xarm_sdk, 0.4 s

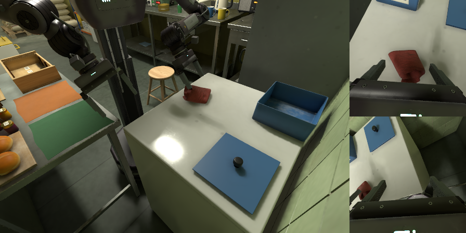R 461 -180 161, 44 29 -85, -5 -94 -34, 110. L 418 178 92, 53 22 -82, 39 -92 0, 110. Base. Camera 921 -270 478, -62 41 -67, 57 82 -4
right.set_servo_cartesian([460.6, -180.3, 160.5, -158.2, -23.4, -12.2])
right.set_gripper_position(846)
left.set_servo_cartesian([418.3, 177.9, 92.5, -179.9, -35.3, 22.6])
left.set_gripper_position(847)
base.move(0.0, 0.0, 0.0)

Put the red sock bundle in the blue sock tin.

right.set_servo_cartesian([461.2, -180.7, 160.1, -158.1, -23.4, -12.2])
left.set_servo_cartesian([416.2, 163.3, 66.0, -180.1, -35.1, 44.3])
